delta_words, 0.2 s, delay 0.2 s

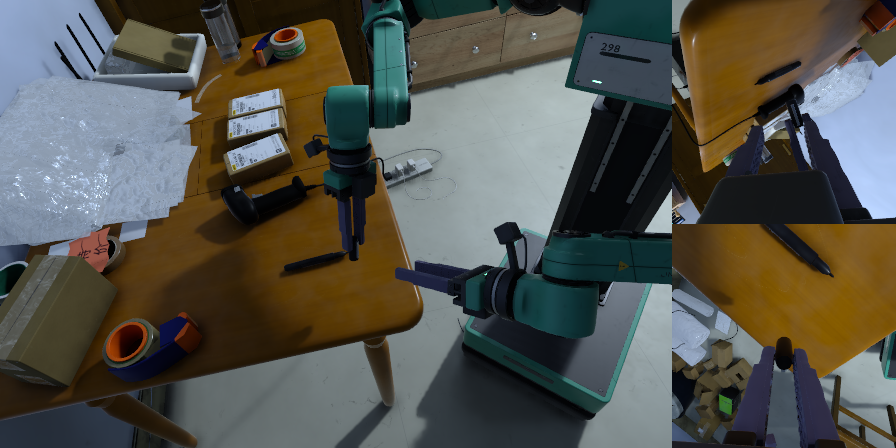R -72 605 446, -10 93 -35, 71 31 63, 17. L 23 601 372, -75 38 54, -66 -53 -54, 38. Camera 729, -13 77 62, 99 17 0

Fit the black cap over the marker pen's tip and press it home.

R right 12 up 10 near 14 tipnear 5 ccw 10 tipleft 3 close 17 L left 26 down 6 away 17 tipaway 11 ccw 9 tipleft 6
